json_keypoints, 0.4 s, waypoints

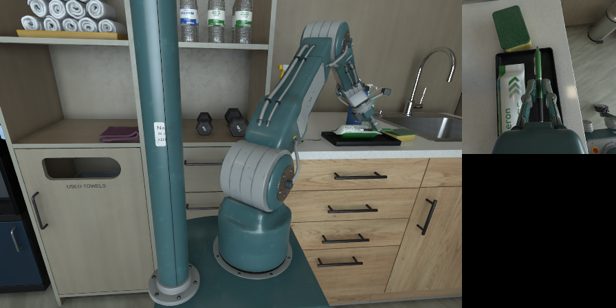R 471 -544 60, -6 -67 -74, -100 7 1, 9. Base. Camera -404 93 311, 92 -9 -37, -9 -100 2
{"arm": {"points": [477.4, -463.4, 149.0, 485.0, -544.7, 60.0, 456.2, -542.7, 60.4]}, "base": [0.0, 0.0, 0.000]}

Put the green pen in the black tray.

{"arm": {"points": [477.8, -462.2, 144.8, 481.2, -543.4, 55.9, 461.0, -542.0, 56.2]}, "base": [0.0, 0.2, 0.000]}
